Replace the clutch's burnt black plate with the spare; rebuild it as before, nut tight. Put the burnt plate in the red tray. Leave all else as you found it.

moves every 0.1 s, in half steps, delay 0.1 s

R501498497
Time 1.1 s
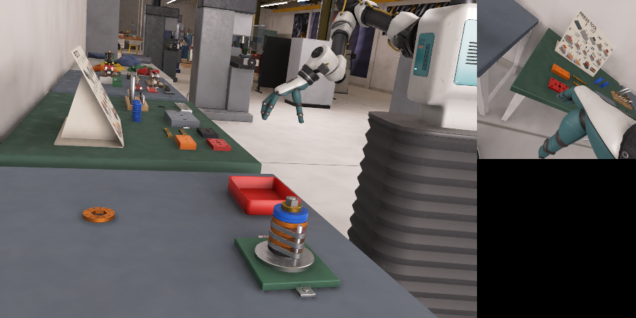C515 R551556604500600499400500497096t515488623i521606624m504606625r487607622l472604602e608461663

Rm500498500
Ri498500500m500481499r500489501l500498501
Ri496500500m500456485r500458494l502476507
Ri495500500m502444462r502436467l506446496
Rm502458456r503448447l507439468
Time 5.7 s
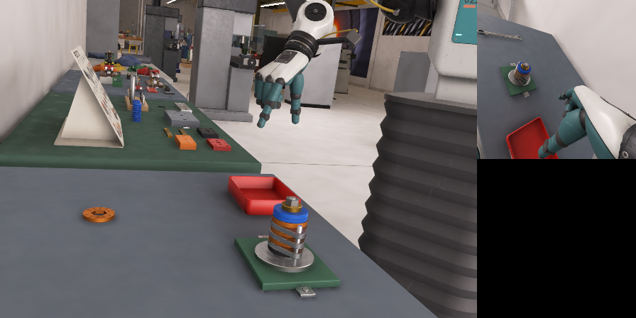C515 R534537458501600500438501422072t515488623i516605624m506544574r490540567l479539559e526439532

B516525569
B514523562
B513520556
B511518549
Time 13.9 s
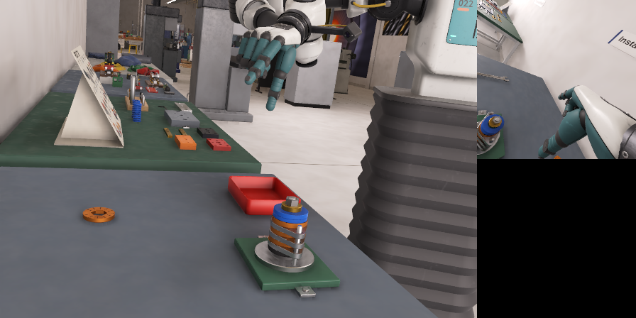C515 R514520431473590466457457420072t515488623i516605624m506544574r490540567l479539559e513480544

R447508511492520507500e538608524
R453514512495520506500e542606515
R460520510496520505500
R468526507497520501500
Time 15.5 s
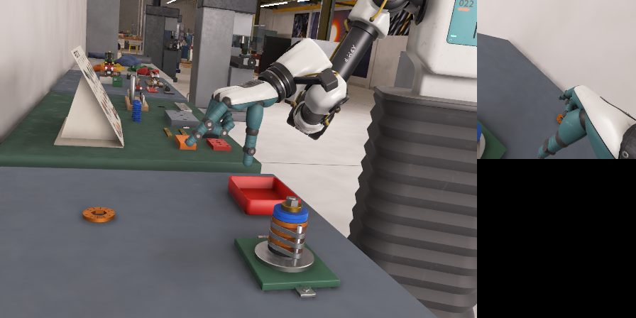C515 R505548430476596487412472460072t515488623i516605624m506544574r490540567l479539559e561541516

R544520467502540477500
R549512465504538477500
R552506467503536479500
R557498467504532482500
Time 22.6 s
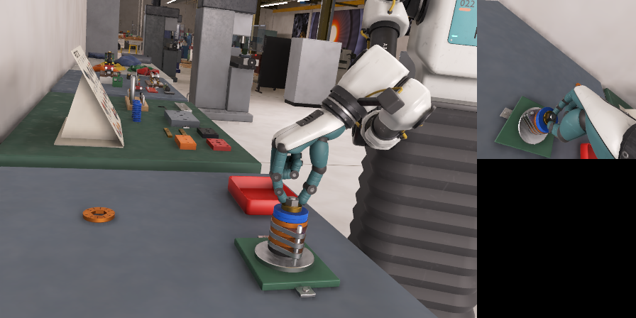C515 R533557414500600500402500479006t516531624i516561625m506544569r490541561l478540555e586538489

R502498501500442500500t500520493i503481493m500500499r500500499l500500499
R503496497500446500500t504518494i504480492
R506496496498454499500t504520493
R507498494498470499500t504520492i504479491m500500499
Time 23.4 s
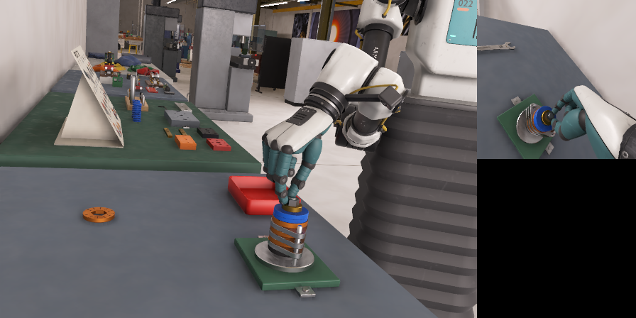C515 R532557415499600500419500441000t510540622i521560625m506544567r490542560l478540554e581541496

Rt509520492i500473487r499500499
Rt509514494i504473487
R513498501t506506497i504478489
R514496502t505493503i502491496m500500502r500500502l500500502
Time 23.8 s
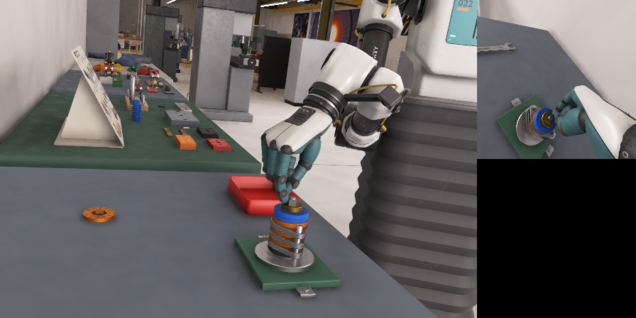C515 R531557414499600500419499441000t511553617i517555624m506544566r490542559l479541554e580541496

Rt504478507i499506501m500498504r501498504l500500503
Rt503473507i498512501m500500507l501498505
R513498501t505470507i498512501r500498504l501499504
Rt507474505r500500502l500499503
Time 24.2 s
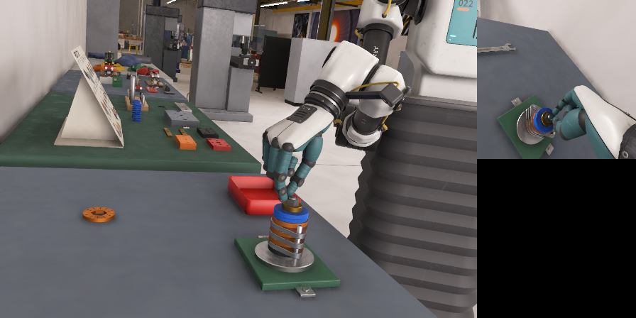C515 R533556414500600500419500441008t513531623i516566625m506543573r491540563l479539558e581541496

Rt503489502i499502500m500500502r500500502
Rt500501500
Rt499506499r500500501
hold
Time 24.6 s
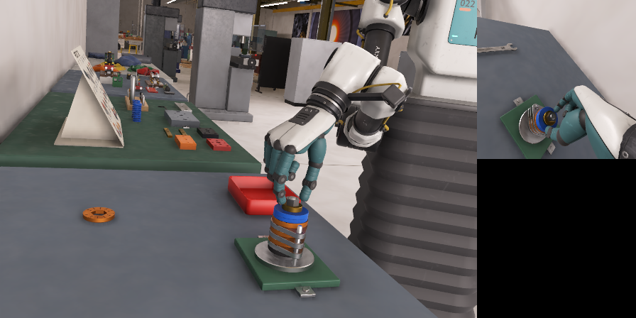C515 R533557414500600500419500441018t516523624i515568625m507543574r491540565l479539560e581541496

Rt499503500
hold
R504494500500502500500
R503494499499510502500
R502494501499524502500
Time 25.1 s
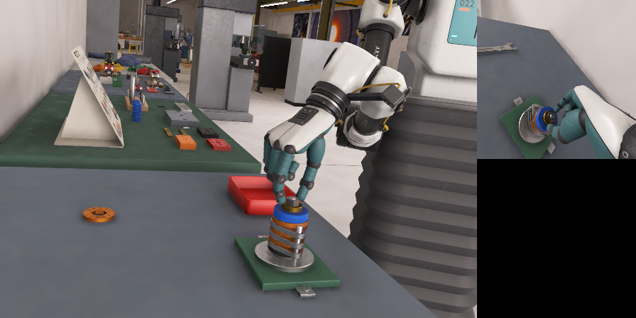C515 R533557414500600500419500442015t515526624i515568625m507543574r490540566l479539560e581541496

R502496501500536500500
R502496501500540500500
R504498500500532500500t500504499i500497499
R502502501t501517495i502484495m500500498r500501498l500500498
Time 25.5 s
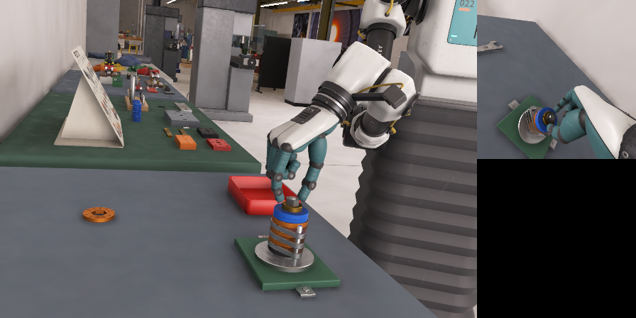C515 R533557414500600500408500461014t515526624i515568625m507543574r490540566l479539560e584539491

R502502501500506500500t501506499i501495499m500500499r500501500l501500500
Rt502518494i503484495m500500498r500501498l500500498
Rt504530487i505474488m500500497r500500497l501500497
Rt504531486i505473487
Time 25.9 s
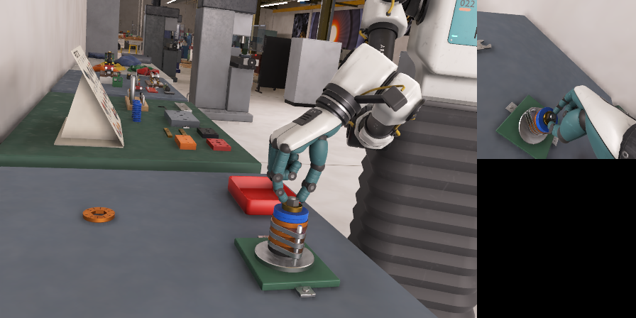C515 R533557414500600500406500466006t515532623i516561623m507543573r491541564l479539558e585539491

Rt505536482i506468483m500500497r499500497
Rt508529485m500500497r499500497l500500498
R506506496500498500500m500500497l500500498
Rt509526485m500500497r500501497l500501498
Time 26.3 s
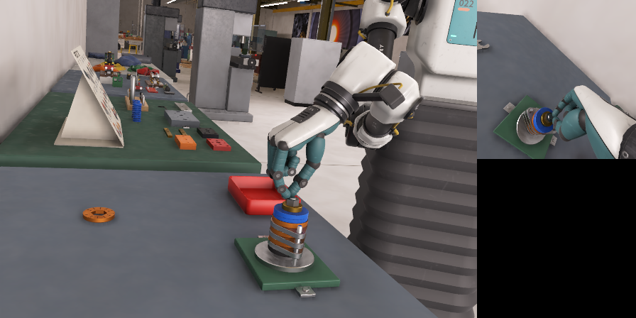C515 R532556414500600500406500466000t510543620i517554621m507543568r490540560l479539555e584539491

R510504498501492498500m500500497r500501497l500501498
R512504499501486498500t509518489m500500497l500501498
R511504500501476498500m500500497r500501498l500501498
R511504500501470498500t506485508i498513504m499500509r500499509l501499507
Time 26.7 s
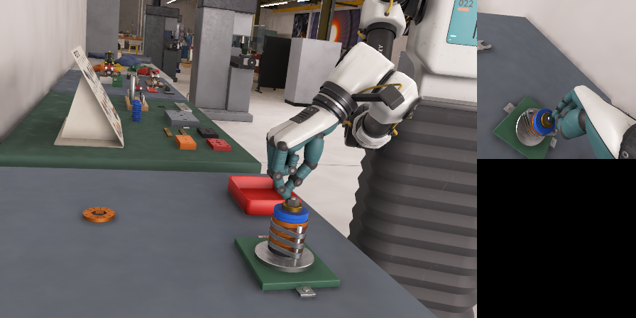C515 R532557414499600500408499461000t510550616i517552621m507543565r490541557l478541552e584540492

R511504500501476498500t506490508r500499509
Ri498512504
Rt506497504i499507502
Rt506498503i500501501
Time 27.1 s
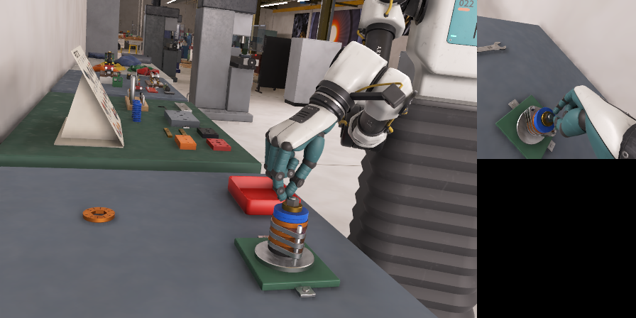C515 R532556414499600500413499450000t509546621i516565625m506543574r490540566l479539559e583540494

R501498498500500500500t507511495i502482494m500500498r500500499l500500499
Rt510527485i506466484m500500497r500500497l500500497
Rt511535477i508461477m500500497
Rt510530481i507469482m500500497r500500497l501500497
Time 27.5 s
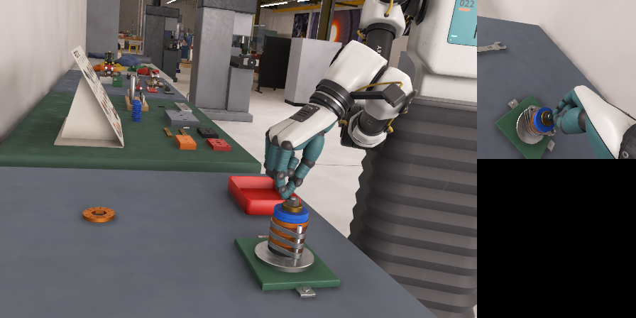C515 R532556414499600500413499451000t510551620i517556623m506543572r490540564l479539558e582540494

Rt511528481m500500497r500500497l501500498
Rt510520486i505478487m500500497l501501498
Rt506485506i499513505m500499500r500500499l500500499
Rt506486505i500510504m500498504r500500505l500499504
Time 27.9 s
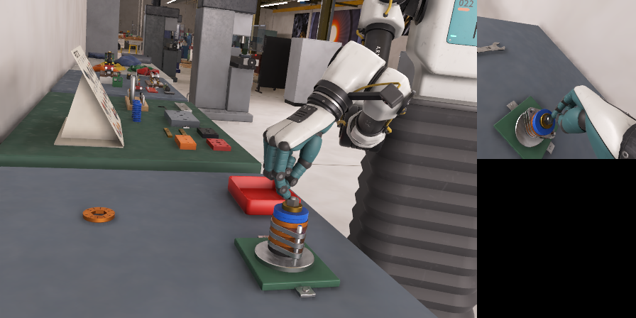C515 R531556414499600500413499451000t508555618i517551621m506545570r490540561l479540555e582540494

Rt506490504i500509504m500498502r500500503l500499503
Rt505494501
R503498499t504490502i500504501m501500500
Rt504484503i499507501m500500501r500500501l500500501
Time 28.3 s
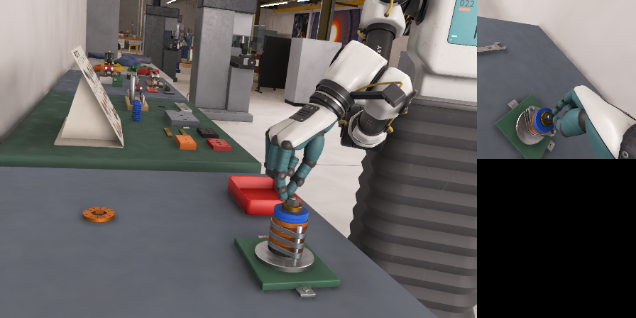C515 R532556414499600500413499451000t510545621i517561626m506543572r490540564l479539558e582540494

Rt504482503i499507501m500500502r500500502l500500502
Rt504485502i499505500
Rt502491501
Rt501498500i499501499
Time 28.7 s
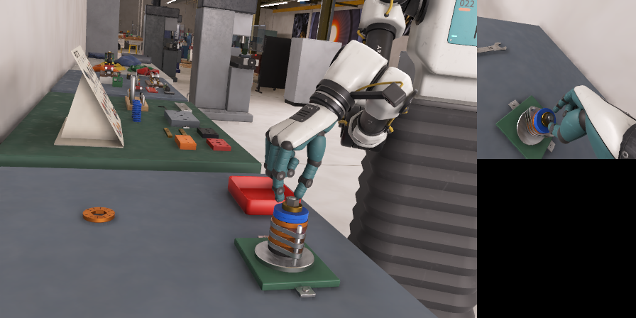C515 R532556414499600500413499450015t515526624i516568626m506543574r490540566l479539560e582540494

Rt500501500
Ri499500500
hold
R504496500t500501500
R506494501500504500500
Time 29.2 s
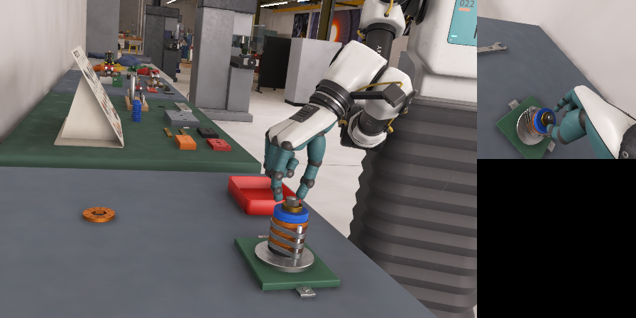C515 R532556414499600500413499450016t515525624i515569626m506543574r490540566l479539560e582540494

R506494501500528500500
R506496501500556500500
R504498500499588502500
R503496499499608502500
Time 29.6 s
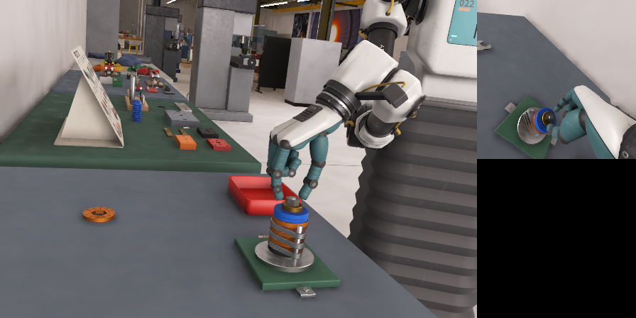C515 R533556414500600500402500481015t515526624i515569626m506543574r490540566l479539560e586538488

R502496501497606501500
R502496501497588501500t500504500i500493500
R501502503500554500500
R501504503500520500500t499504500
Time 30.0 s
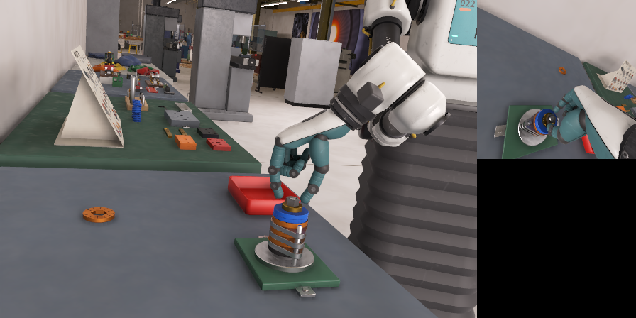C515 R533556414499600500407499536012t515528624i515566626m506543574r490540566l479539560e586531478

R501506503500480500500t500501499i501496499
R501502503500448500500t501510497i502489496m500500498r500500498l500500498
R502498501502416501500t502513496i502486495m500500497r500500497
R502496501502392501500t501512497m500500497l501500497
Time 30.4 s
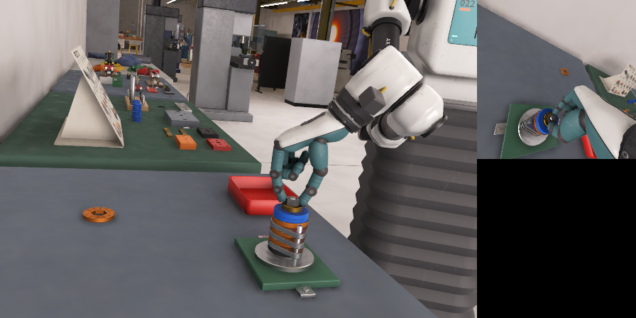C515 R533557414499600500401499512007t515530624i516560625m506544573r490540564l479539558e587534482

R502496501502378501500t501513496i502486495m500500497r500500497l501501497
R502496501500374500500t500516495i503482493m500500497r500500497
R504496502500376500500t499519494i504480492m500500497r500500497l500500498
R504496502500378500500t499520493i504477490m500500497r500500497l500500498
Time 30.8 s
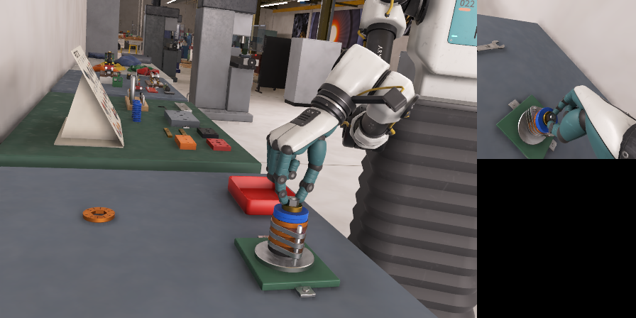C515 R533557414499600500423499436006t517531623i516560625m506544569r490540561l479540555e580541497

R504498502503380499500m500500497l500500498
R505498502503382499500m500500497r500501497l500501498
R506498505503384499500t503518494m500500497l500501498
R506498507503382497500t505517494m500500497
